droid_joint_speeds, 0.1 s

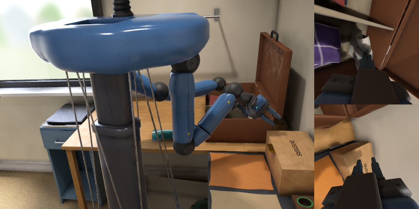R joints 45 -9 142 -25 -86 -67, 285 -556 960, 17 -77 -62, 12 -60 79, 29. L joints -53 50 45 21 -55 60, 485 -433 892, 15 -68 -72, 16 -70 69, 3. Torso joints 606. Base. Camera -895 -507 1516, 85 37 -38, 37 -93 -8

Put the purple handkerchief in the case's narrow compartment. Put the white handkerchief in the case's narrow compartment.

[0.00, 0.00, -0.01, 0.00, 0.00, 0.00, 0.69, 0.04, -0.22, 0.40, -0.01, -0.19, 0.02, 1.00, 0.000, 0.000, 0.000, 0.00]
